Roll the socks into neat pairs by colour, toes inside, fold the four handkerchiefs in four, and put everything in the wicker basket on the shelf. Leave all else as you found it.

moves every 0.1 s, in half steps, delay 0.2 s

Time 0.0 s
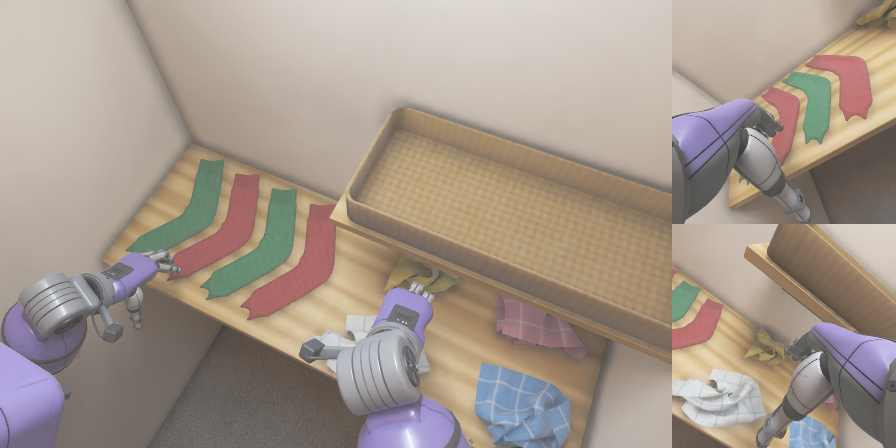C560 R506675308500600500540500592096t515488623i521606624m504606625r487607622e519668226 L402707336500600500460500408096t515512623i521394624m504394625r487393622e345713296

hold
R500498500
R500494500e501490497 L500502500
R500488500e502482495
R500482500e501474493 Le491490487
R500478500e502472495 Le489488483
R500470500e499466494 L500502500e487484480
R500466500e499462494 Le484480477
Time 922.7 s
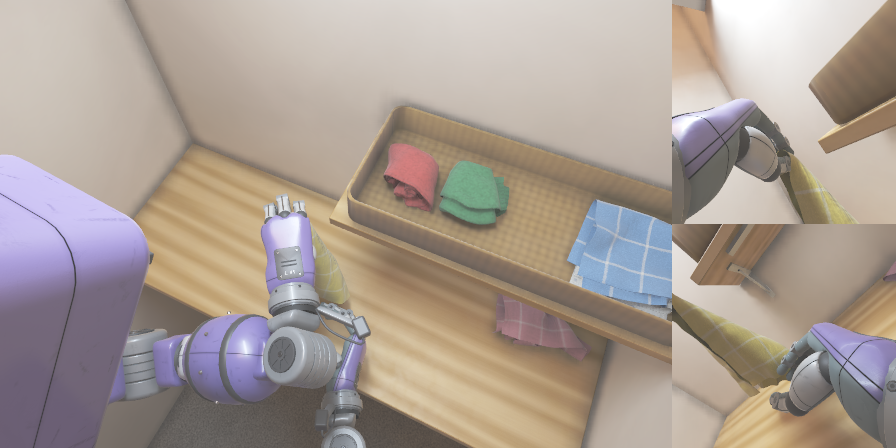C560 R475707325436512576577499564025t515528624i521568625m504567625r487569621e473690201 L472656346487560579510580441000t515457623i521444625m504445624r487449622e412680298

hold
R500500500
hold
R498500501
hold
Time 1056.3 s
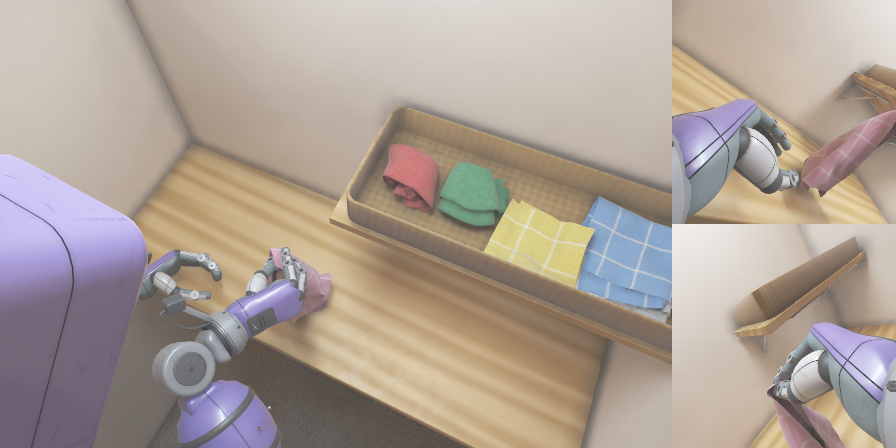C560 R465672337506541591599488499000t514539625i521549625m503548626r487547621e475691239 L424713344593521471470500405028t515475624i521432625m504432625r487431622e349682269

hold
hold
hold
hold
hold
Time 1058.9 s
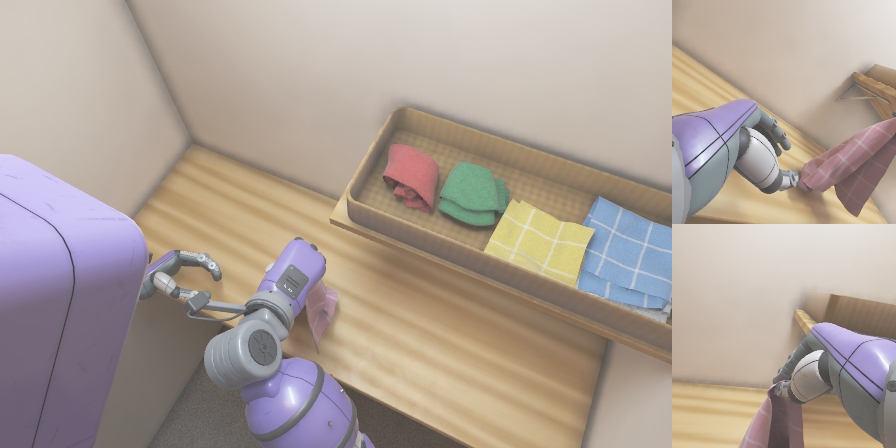C560 R469671337488585551561465571000t513540625i521549625m503548626r487547621e504682250 L424713344593521471470500405028t515475624i521432625m504432625r487431622e349682269

R501496502486478478500
R503498501486480478500
R500498500485478477500
R500500500485478477500
R501498502485478477500
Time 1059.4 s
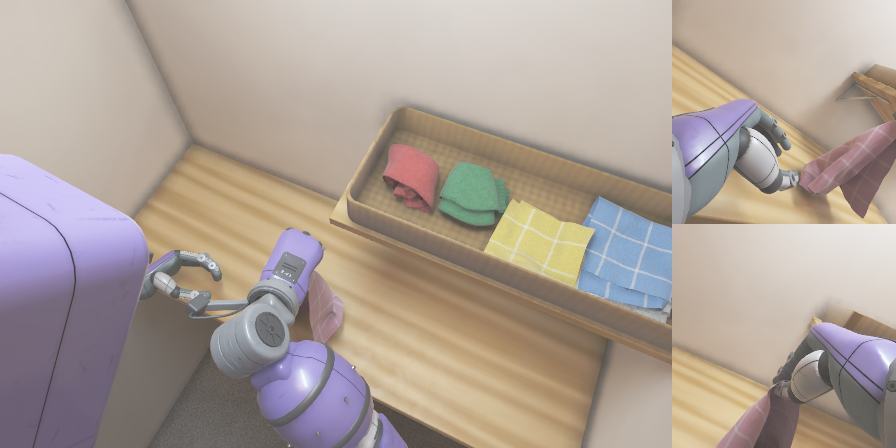C560 R469671337496592540541465584000t513540624i521549625m503549626r487547621e509677255 L424713344593521471470500405028t515475624i521432625m504432625r487431622e348682269

R501498502487480477500
R500498500488482475500
R497500499491486473500
R496500500493488472500
R496500500495488471500e507476524
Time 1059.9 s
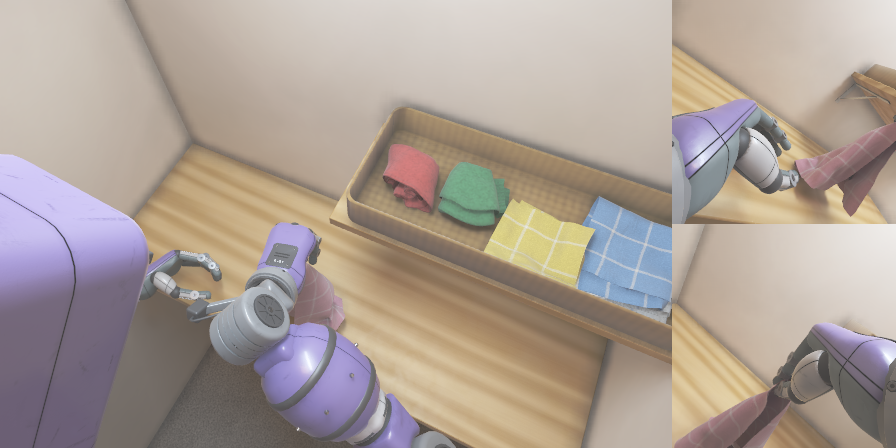C560 R470671337514595529516469594000t513540624i521549625m503549627r487547621e513670262 L424713344593521471470500405028t515475624i521432625m504432625r487431622e348682269

R497500502494486469500
R498500501492486470500
R497502499492488470500
R497500499493488472500
R496502500492486470500
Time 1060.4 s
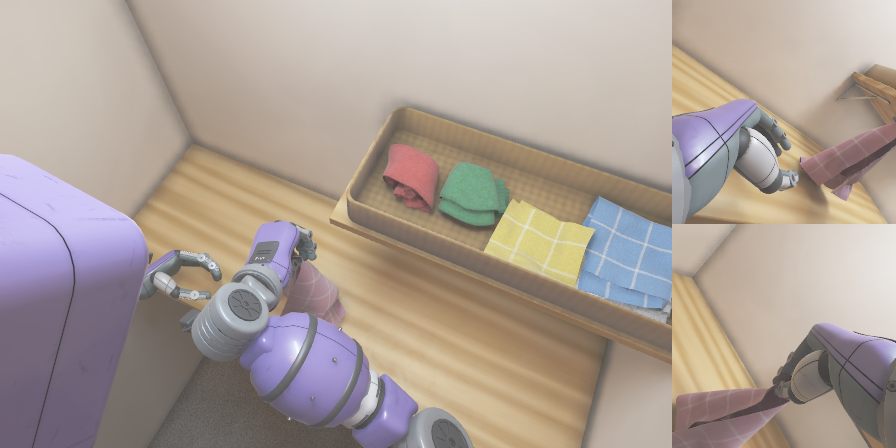C560 R470671337533591526499472596000t513540624i521549625m503549627r487547621e514666266 L424713344593521471470500405028t515475624i521432625m504432625r487431622e348682269

R496502500494486469500
R497502499494488469500
R497502499493488472500
R498500501495492482500
hold
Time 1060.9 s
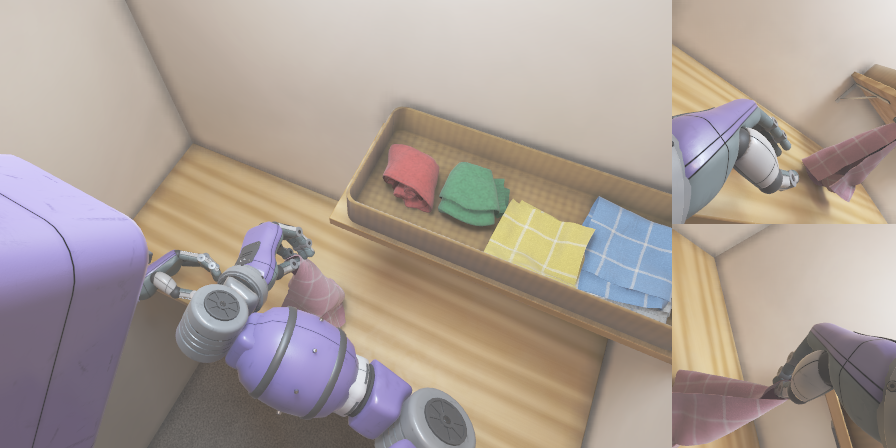C560 R470671337555579526481481596000t513540624i521549625m503549627r487547621e513661272 L424713344593521471470500405028t515475624i521432625m504432625r487431622e349682269

hold
hold
hold
hold
hold
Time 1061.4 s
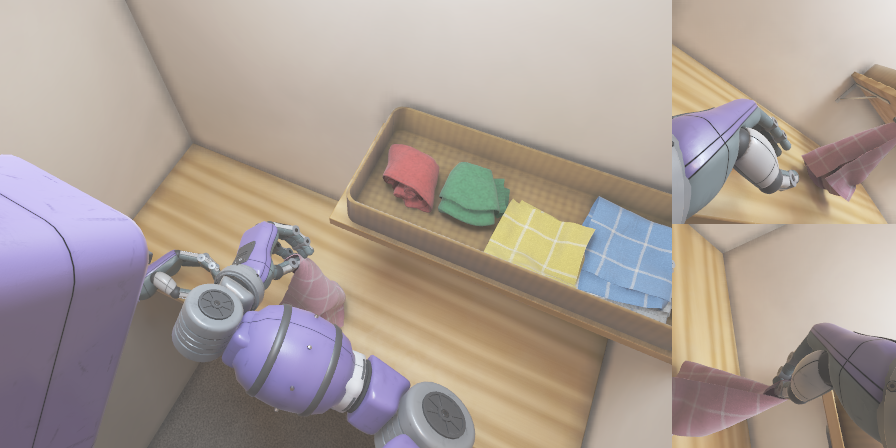C560 R470671337557578526479483596000t513540624i521549625m503549627r487547621e513660272 L424713344593521471470500405028t515475624i521432625m504432625r487431622e348682269

hold
hold
hold
hold
hold
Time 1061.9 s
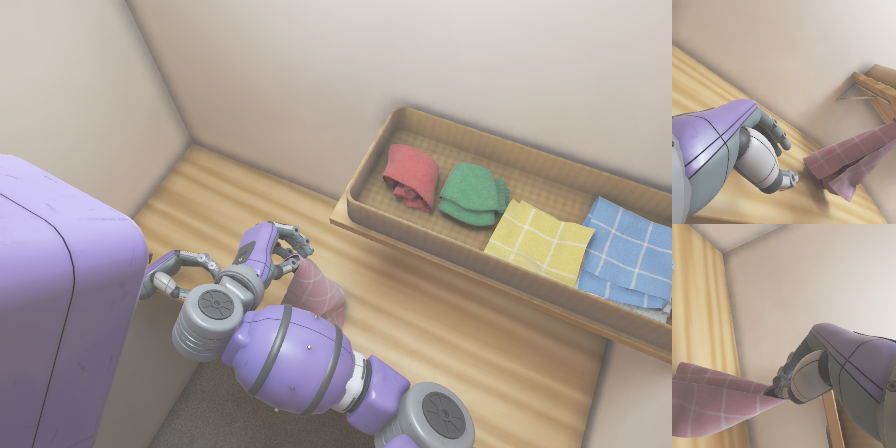C560 R470671337557578526479483596000t513540624i521549625m503549627r487547621e513660272 L424713344593521471470500405028t515475624i521432625m504432625r487431622e348682269

hold
hold
hold
hold
hold
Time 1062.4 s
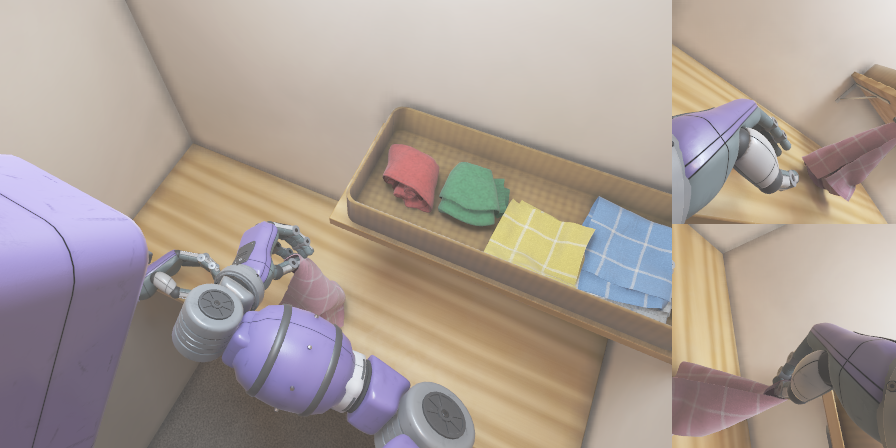C560 R470671337557578526479483596000t513540624i521549625m503549627r487547621e513660272 L424713344593521471470500405028t515475624i521432625m504432625r487431622e348682269

hold
hold
hold
hold
hold
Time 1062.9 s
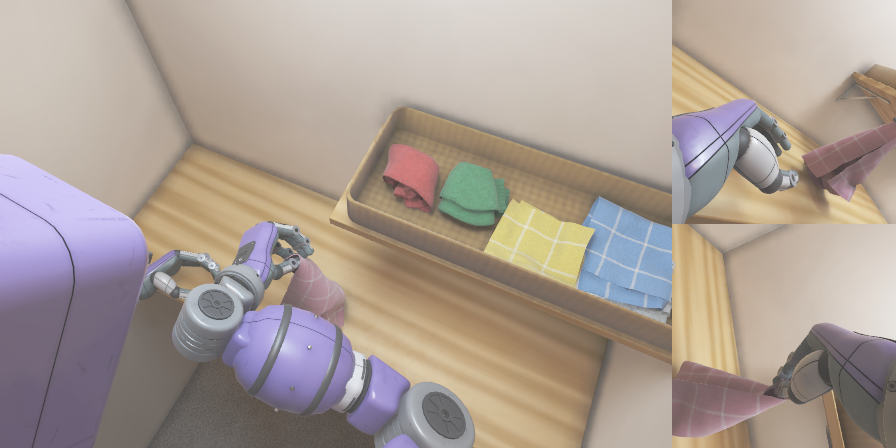C560 R470671337557578526479483596000t513540624i521549625m503549627r487547621e513660272 L424713344593521471470500405028t515475624i521432625m504432625r487431622e348682269

hold
hold
hold
L527502491498502497500r500501500
L555504483497504495500t500499500i500501500m500501500
L569504480498506492500t501496499i500503499
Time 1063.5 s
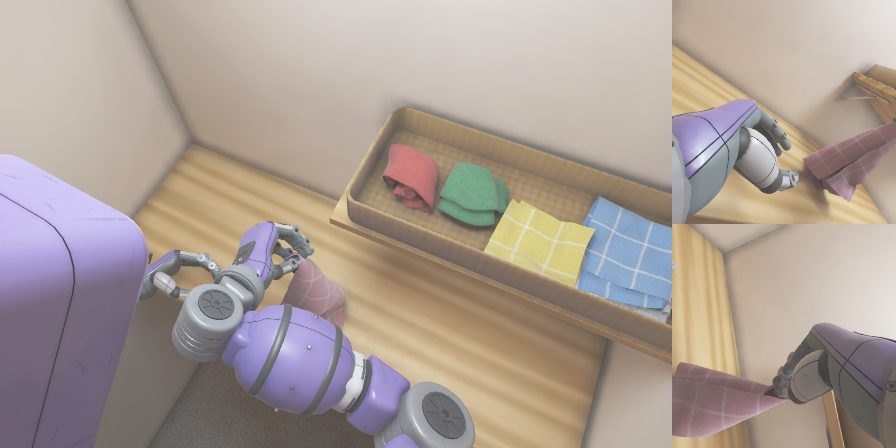C560 R470671337557578526479483596000t513540624i521549625m503549627r487547621e513660272 L424713344593521471470500405028t515475624i521432625m504432625r487431622e348682269

L567504481498504492500t500499500i500502500m500502500r500502500
L568506478496504493500t500497500i500502500
L570504477496504493500t501492499i500504499m500502499
L568504478498506492500t500501500i499500500m500501500
L563504481498504492500t500495499i500503499m500503499
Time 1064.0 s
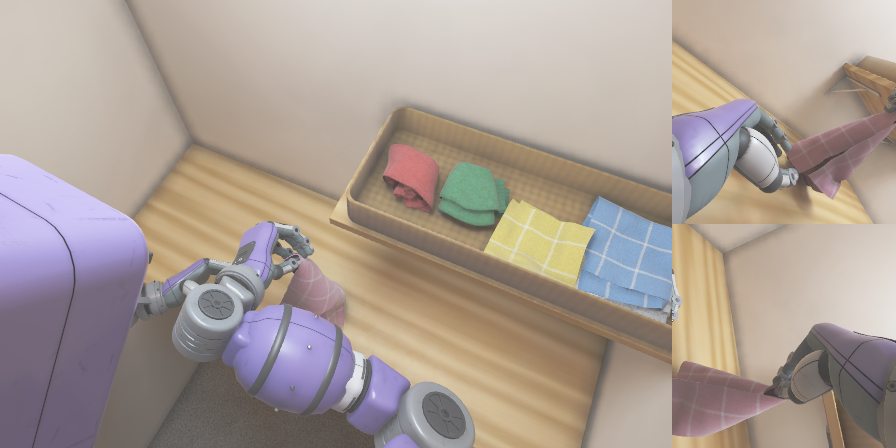C560 R470671337557578526479483596000t513540624i521549625m503549627r487547621e513660272 L440714339593514467466500406024t515473624i521434625m504433625r487433622e357686269

L542502488t499504501i500498501m500500501
L516500496499500498500
R499500498 Lt500503501
hold
hold
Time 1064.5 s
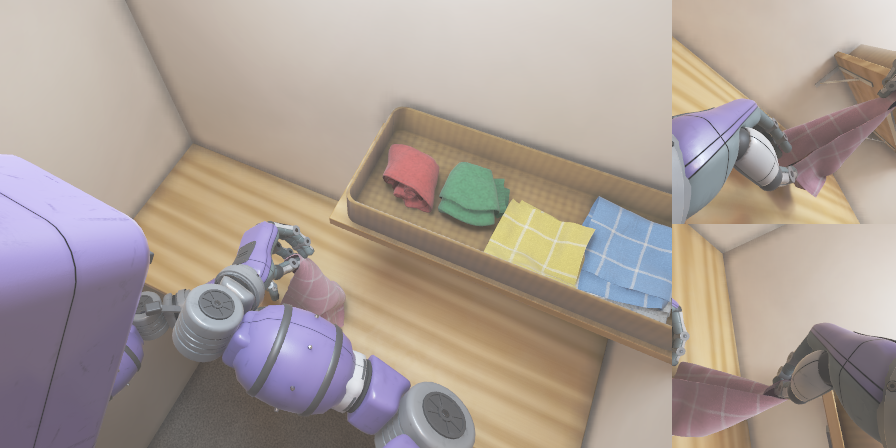C560 R470671337557578526479483596000t513540624i521549625m503549627r487547621e513660272 L452714335593509464464500407021t515471624i521435625m504435625r487433622e365689268

hold
hold
hold
L511500496
L525500491
L532500487e510502501
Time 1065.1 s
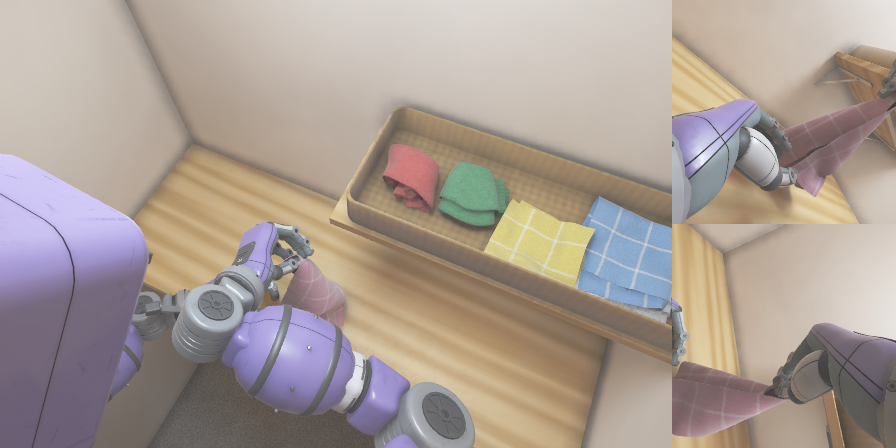C560 R470671337557578526479483596000t513540624i521549625m503549627r487547621e513660272 L452714335593509464464500407023t515472624i521434625m504434626r487433622e365689268

L530500488i500501500r500501500
L526500490
L523502492t500499500m500501500
L520502491
L518500492
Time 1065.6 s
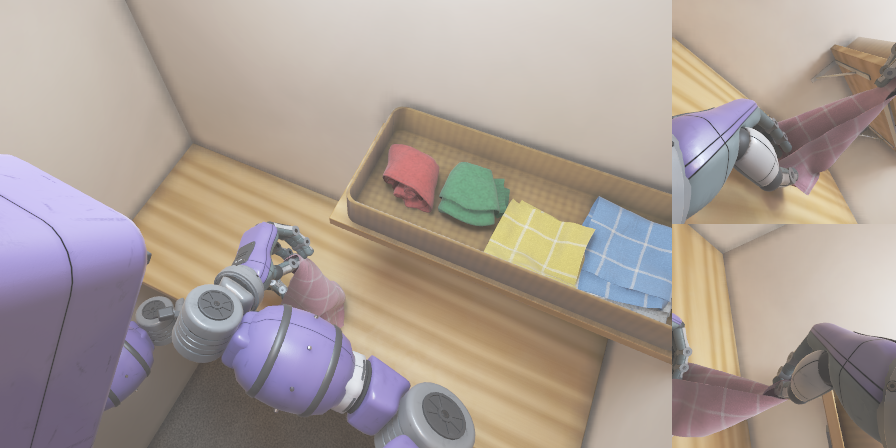C560 R470671337557578526479483596000t513540624i521549625m503549627r487547621e513660272 L459714332593508464464500407022t515472624i521435625m504434626r487434622e368690268

L511500496
hold
hold
hold
Li500501500m500501500r500504500
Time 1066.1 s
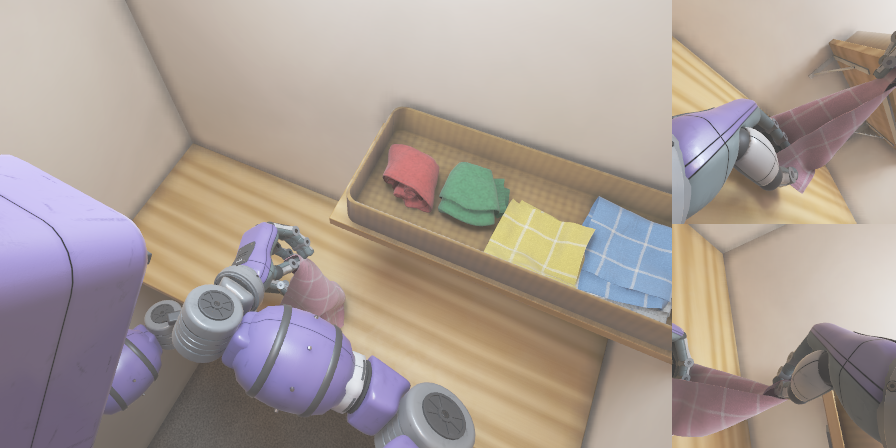C560 R470671337557578526479483596000t513540624i521549625m503549627r487547621e513660272 L462714331593509464464500407021t515471624i521435625m504435626r487434622e369690267

L501500502t500495499i500503499m500502499r500507500
L502500503t500498500i500502500m500503500r500502500
Lt500496500i500505500m500506500r500505500
L503500501t500497500
Lt500496500i500505500m500506500r500505500
Lt500496500i500504500
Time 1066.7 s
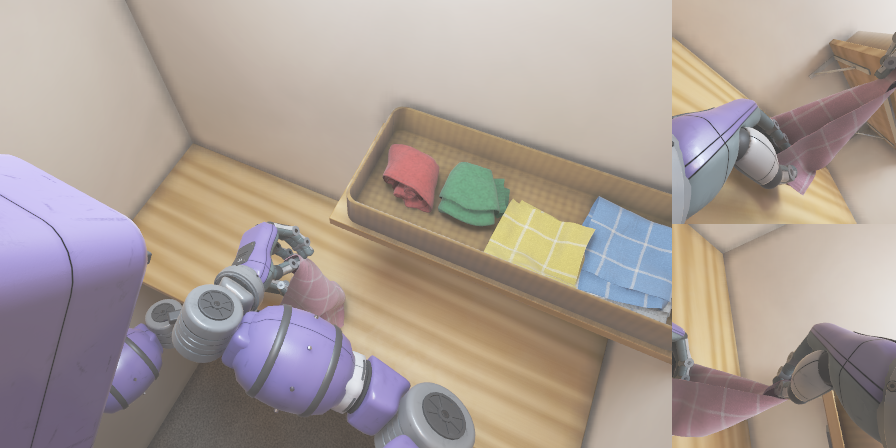C560 R470671337557578526479483596000t513540624i521549625m503549627r487547621e513660272 L462714331593509464464500407014t515468624i521439625m504440626r487440622e369690268

Lt500496500i500503500
Lt500497499i500502499m500502499
Lt500492497i500505498m500504498r500506500
Lt500497500i500504500m500505500
Li500502501r500506500
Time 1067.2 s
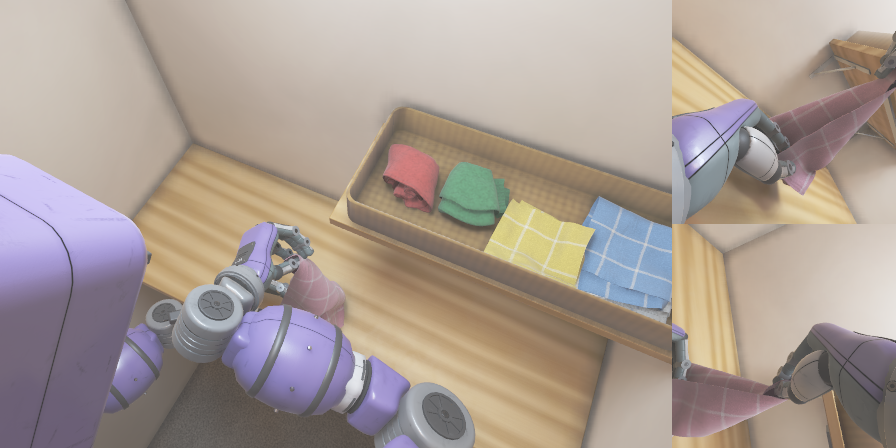C560 R470671337557578526479483596000t513540624i521549625m503549627r487547621e513660272 L463714331593509464464500407001t515461623i521445624m504446625r487444622e370690268

Li500502501m500504501r501506499
Lt500497501i500505500m500505500
Lt500496500i500506499
Lt500494500i500506498
Li500504499
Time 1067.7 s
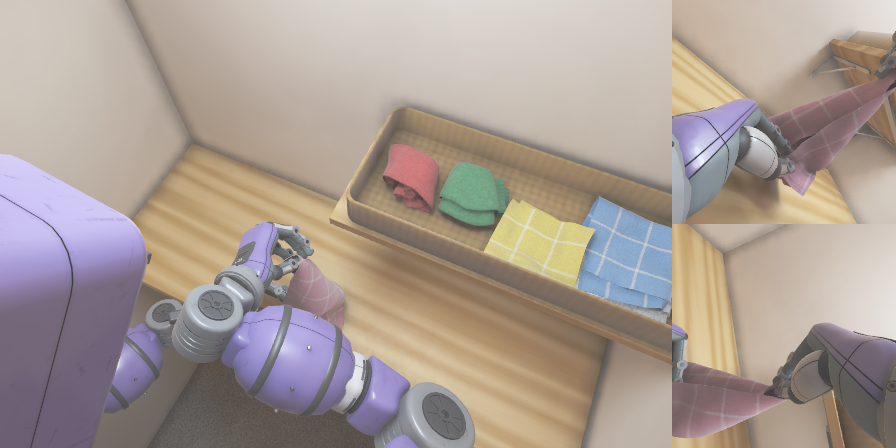C560 R470671337557578526479483596000t513540624i521549625m503549627r487547621e513660272 L463714331593509464464500407000t515461625i521448626m504451626r488453621e370690268

Lt500490497i499507498m501504498
Lt501483494i498511496m501506497
Lt502478491i498514495m501508496
hold
hold
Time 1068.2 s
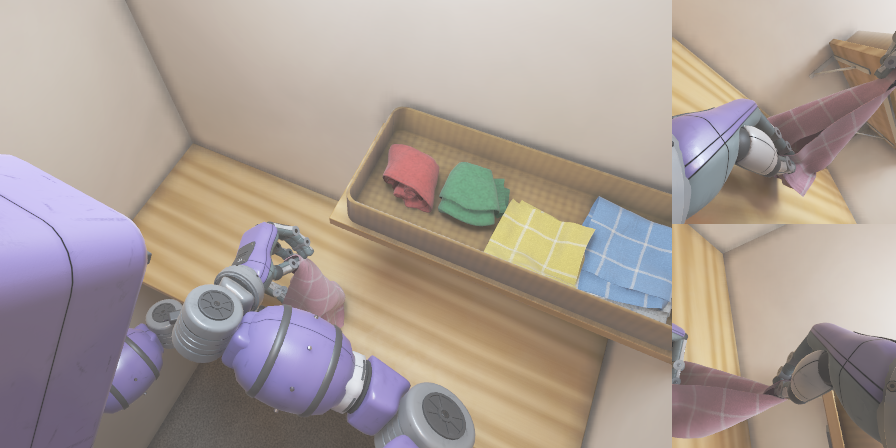C560 R470671337557578526479483596000t513540624i521549625m503549627r487547621e513660272 L463714331593509464464500407000t515461626i521449626m504452626r488454621e370690268

hold
L497498499
L489494497501498502500
L481490495502496503500
L475488493503496505500
L474486494501496506500
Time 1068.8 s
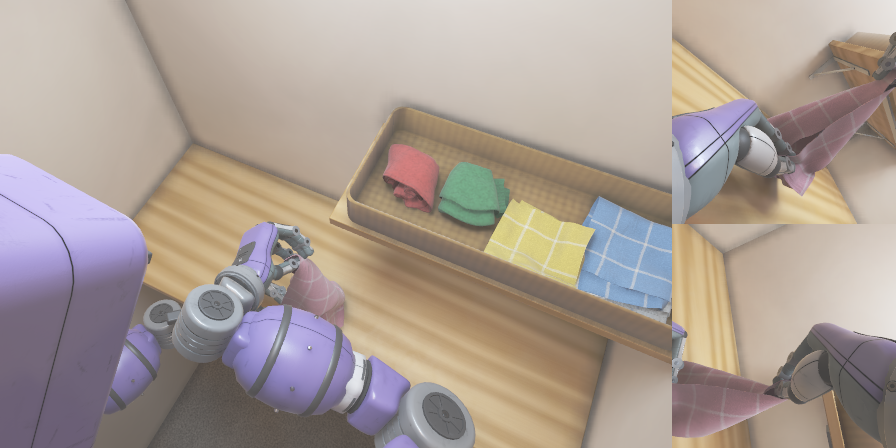C560 R470671337557578526479483596000t513540624i521549625m503549627r487547621e513660272 L461714331593509465465500406000t515461626i522450626m504452626r488454621e369690267

L474486494500496504500
L476486495502496503500
L486492496
hold
hold
